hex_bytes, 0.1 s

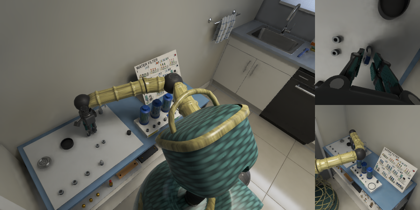R -301 927 616, 0 100 -1, -69 1 72, 28. Camera 986, 8 73 67, 99 -11 0

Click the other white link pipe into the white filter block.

801802814800800800BF2
